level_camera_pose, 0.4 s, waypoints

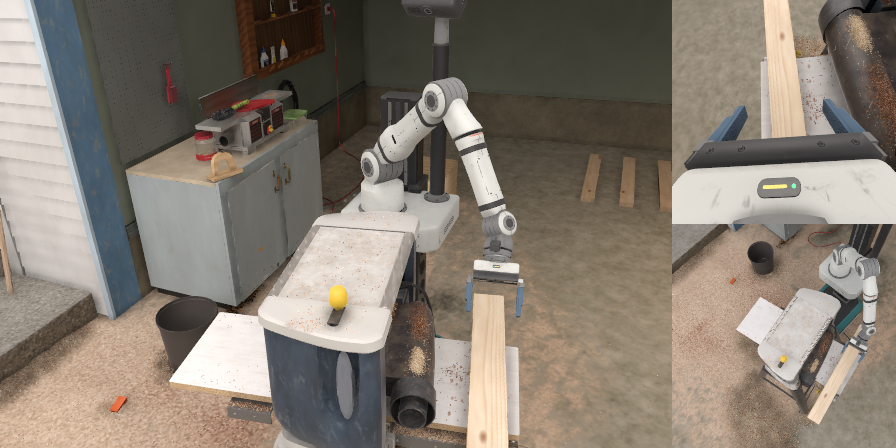R 354 883 1241, -18 72 -67, -97 -1 25, 110. Camera 1824, -2 45 89, 100 5 0
R588721560482572433403499525110

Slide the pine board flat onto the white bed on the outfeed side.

R589720562482572433403499525110
